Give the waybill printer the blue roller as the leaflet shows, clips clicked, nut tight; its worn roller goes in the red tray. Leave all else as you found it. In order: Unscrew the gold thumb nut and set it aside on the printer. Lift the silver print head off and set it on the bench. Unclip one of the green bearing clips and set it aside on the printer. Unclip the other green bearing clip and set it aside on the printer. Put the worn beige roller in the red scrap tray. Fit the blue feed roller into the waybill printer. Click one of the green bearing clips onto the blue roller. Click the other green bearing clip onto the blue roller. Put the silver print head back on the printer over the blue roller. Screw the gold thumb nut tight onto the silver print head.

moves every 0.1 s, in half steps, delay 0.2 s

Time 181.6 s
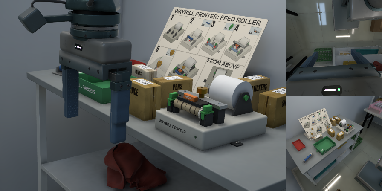C516 R485557398501600500437500578110e409454404

hold
B501500503
B502500511
B504500522
B506500535
B508500546
R501500502 B510501556
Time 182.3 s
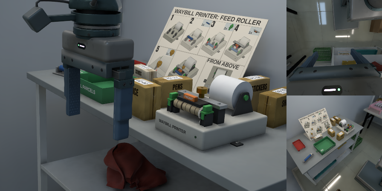C516 R486557402501600500434500575110e409454404

B512501564
B513501571
B514501576
R498500501 B515501581
B515501585
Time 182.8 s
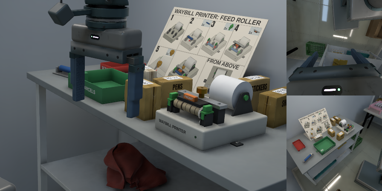C516 R487557425500600500420500560110e412454411

B515501586
R500500500 B516501586
B516501584
B515501581
B513501575
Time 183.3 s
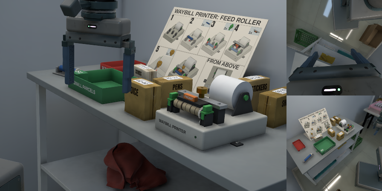C516 R480557456500600500406500534110e412454420

B512501568
B511501560
B510501551
B508501540
B505501529
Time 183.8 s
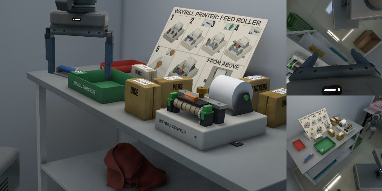C516 R468557479500600500400500510110e411454428

R502500499 B503501518
B502501507
R501500497 B507500494
B516500479
B528500463
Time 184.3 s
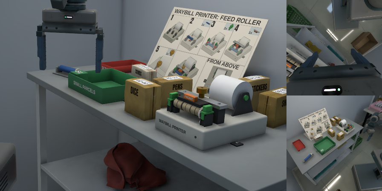C516 R463557486500600500400500502110e410454431

R501500504 B538499448
R503500501 B547497436
B554496426
B560496422
B563495419
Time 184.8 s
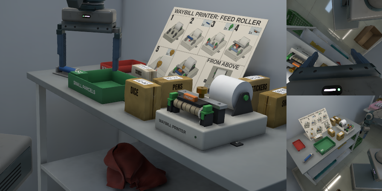C516 R474557493500600501401500517110e413454445

B564495417
R502500499 B563495418
B560495424
B555496430
B548496440
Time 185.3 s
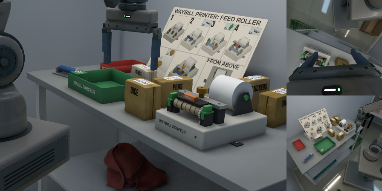C516 R498557503500600500410500543110e425454473

B539497453
B528498466
B517499482
R497500499
R498500501
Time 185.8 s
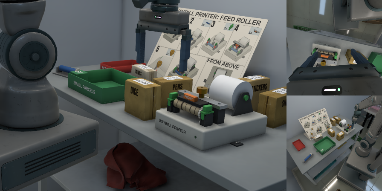C516 R514557506500600500419500559110e438454491

hold
hold
hold
R507500502500524500496 B500500500
R514500503500552500489
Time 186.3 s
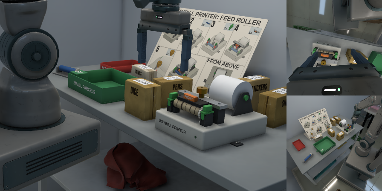C516 R514557506501600500420500559110e439454492

R522500506500582500500
R527500509500600500493
R530500510500610500500
R532500511500614500493
R532500509500614500500
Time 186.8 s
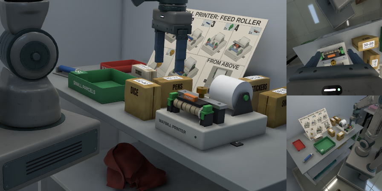C516 R519557507500600500467500595092e443454495

R532500509500614500492
R531500507500614500500
R532500509500614500493
R532500509500614500500
R530500510500614500493
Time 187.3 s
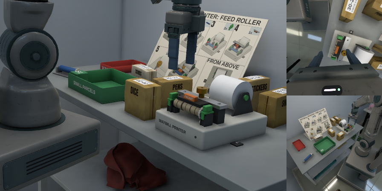C516 R527557510500600500562500578070e451455499

R530500510500612500500
R530500510499612498493
R532500509499614498500
R532502509500612500495
R526508507500602500500
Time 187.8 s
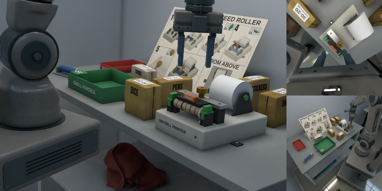C516 R535557512500600500600500491056e458457503

R524518506500586500500
R515534505500556500500
R507544502500528500500
R503532501499510498500
hold
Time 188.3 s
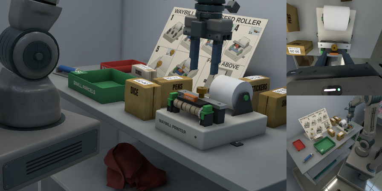C516 R540562514500600501569501428051e464459508

R498500501500500500500
hold
R500500500
R500502500500498500493
R500508500500486500500
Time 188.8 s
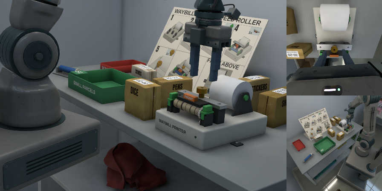C516 R540565514500600500567500426051e466460510

R500518500500474500497
R500530500500474500500
R500536500500484500500
R500534500500492500500
R500524500
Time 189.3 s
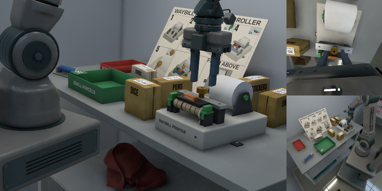C516 R540569514500600500577500437042e468460510

R498514501
R500506500
R500502500
hold
R500500500500500500460
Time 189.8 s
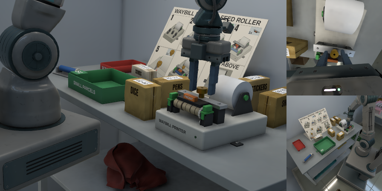C516 R540574514500600500579500438042e471462512

R500500500500500500460
R500500500500500500463
hold
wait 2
R500500500500484500500
R500500500500462500500
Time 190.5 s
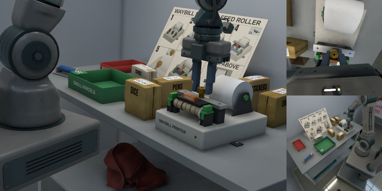C516 R540574514500600500579500438026e471462512

R500500500500424500500
R500500500500392500500
R500500500501376502500
R500500500501372502500
R500500500501372502500
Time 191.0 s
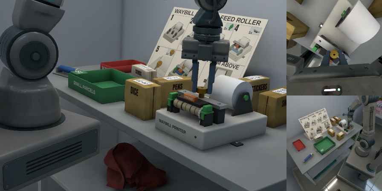C516 R540574514500600500600500492026e471461510

R500500500501372502500
R500500500501372502500
R500500500501372502500
R502500499501372502500
R502500499501372502500
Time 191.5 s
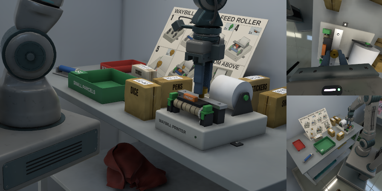C516 R540574514501600500550500586026e472461505

R503500501501372502500
R501500502501372502500
R501500502501372502500
R501500502503372501500e506500476
R501500502503372501500
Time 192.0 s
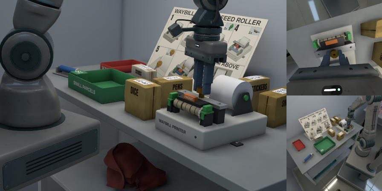C516 R540574514500600500444500583026e473461501

R501500502503372501500
R501500502503372501500
R501500502503372501500
R501500502501372502500
R501500502501372502500
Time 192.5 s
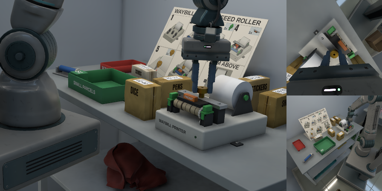C516 R540574514500600500401500486026e473461497

R499500503501372502500
R499500503501378502500
R499500503501404502500
R499500503501436502500
R499500503501470502500
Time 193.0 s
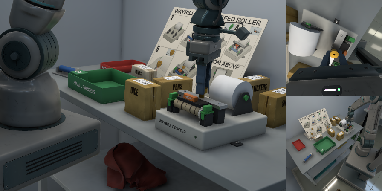C516 R541574514501600500466500406026e474461492

R498500501501490502500
hold
hold
R499500503501500502510
hold
